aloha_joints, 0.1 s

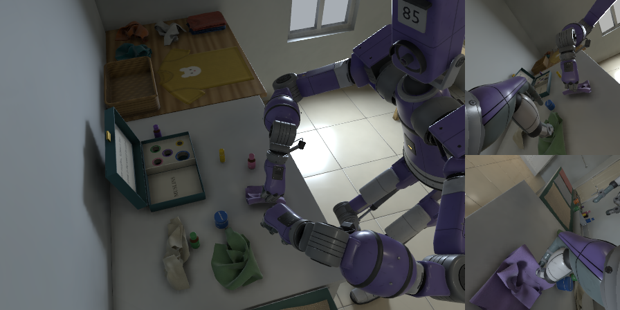R joints 89 33 -68 111 54 -70 -16, 505 -14 63, 31 -20 -93, 18 97 -14, 0, tips 16 39 123, 17 54 124, 7 45 63, -10 43 56. L joints 86 52 -35 92 103 -75 -41, 550 189 203, 9 -25 -96, -33 91 -26, 29, tips 15 -16 125, 15 -77 125, 6 -44 75, -10 -40 66. Torso joints 371. Base. Camera 745 625 971, -14 -68 -72, -97 26 -5
[1.494, 0.900, -0.619, 1.609, 1.795, -1.311, -0.722, 0.30, 0.015, -0.016, 0.125, 0.015, -0.077, 0.125, 0.006, -0.044, 0.075, -0.010, -0.040, 0.066, 1.547, 0.568, -1.183, 1.931, 0.945, -1.224, -0.287, 0.00, 0.016, 0.039, 0.123, 0.017, 0.054, 0.124, 0.007, 0.045, 0.063, -0.010, 0.043, 0.056, 0.371, 0.000, 0.000, 0.000]

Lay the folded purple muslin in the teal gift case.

[1.496, 0.900, -0.619, 1.610, 1.795, -1.312, -0.721, 0.31, 0.015, -0.016, 0.125, 0.015, -0.077, 0.125, 0.006, -0.043, 0.075, -0.010, -0.040, 0.066, 1.593, 0.603, -1.167, 1.961, 1.011, -1.244, -0.291, 0.00, 0.016, 0.044, 0.122, 0.018, 0.051, 0.123, 0.007, 0.045, 0.063, -0.010, 0.043, 0.056, 0.370, 0.000, 0.000, 0.000]
